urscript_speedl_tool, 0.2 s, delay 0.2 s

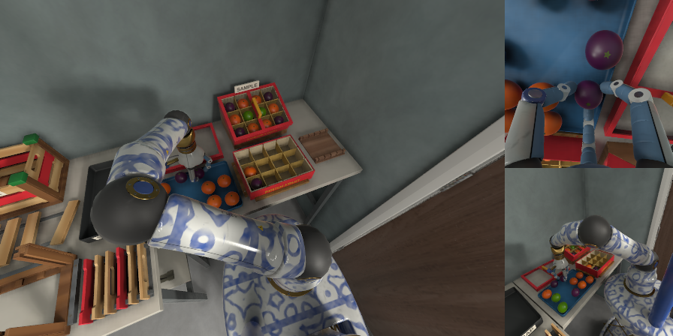R -210 635 408, 0 100 0, -2 0 100, 41, tips 0 -29 146, 24 14 146, -25 14 146. Base. Head -16 56. Camera 672, 0 83 56, 100 0 0

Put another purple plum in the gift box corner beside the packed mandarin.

speedl(in_tool([-0.042, 0.014, -0.160, 0.00, 0.00, -0.02]), a=5)
rq_move(210)
set_thumb([0.000, 0.000, 0.000])
set_index([0.000, 0.000, 0.000])
set_middle([0.000, 0.000, 0.000])
set_base([0.000, 0.000, 0.00])
set_head([0.00, 0.00])
